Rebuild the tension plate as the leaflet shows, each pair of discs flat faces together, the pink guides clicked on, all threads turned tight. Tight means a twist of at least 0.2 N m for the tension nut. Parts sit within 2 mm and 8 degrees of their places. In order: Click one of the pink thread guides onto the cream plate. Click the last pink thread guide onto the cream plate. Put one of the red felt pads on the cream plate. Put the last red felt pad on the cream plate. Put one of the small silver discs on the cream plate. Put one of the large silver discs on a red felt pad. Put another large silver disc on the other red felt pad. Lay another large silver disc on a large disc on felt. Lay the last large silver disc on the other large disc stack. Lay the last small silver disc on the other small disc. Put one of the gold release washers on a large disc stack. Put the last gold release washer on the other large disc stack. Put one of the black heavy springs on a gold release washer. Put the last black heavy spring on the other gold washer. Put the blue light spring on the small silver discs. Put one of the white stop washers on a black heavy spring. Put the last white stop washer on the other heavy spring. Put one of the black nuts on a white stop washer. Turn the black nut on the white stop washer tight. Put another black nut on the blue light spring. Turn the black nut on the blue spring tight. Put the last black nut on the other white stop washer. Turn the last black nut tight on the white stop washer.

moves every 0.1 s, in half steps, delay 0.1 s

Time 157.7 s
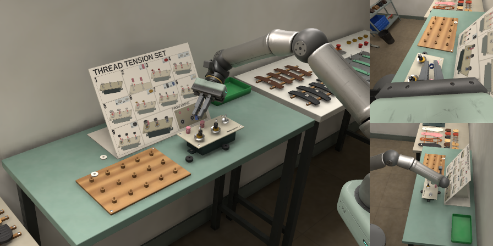C530 R519680576462559428412500547011e592608553

R585484549500476500500
R580486546500478500500
R573492541500480498500
R550510529500486498500
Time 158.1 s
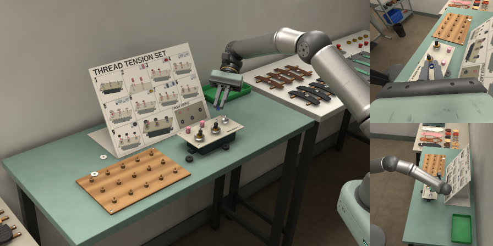C530 R535677585473559424406499534011e596611558

R525528516498492500500
R509526506
R502516502
R500508498
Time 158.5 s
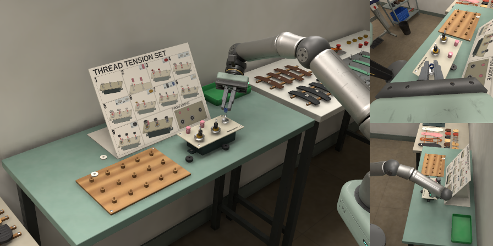C530 R540681589477558422404500528011e598616562

hold
hold
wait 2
R500508500
R500518500
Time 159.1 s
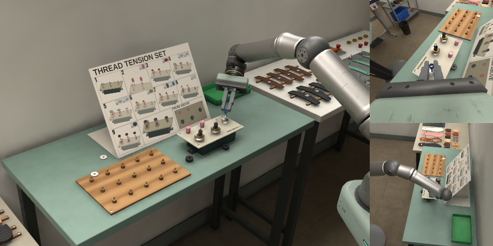C530 R540683588477558422404500528011e598617562

R500528500
R500530500
R500524500
R500518500
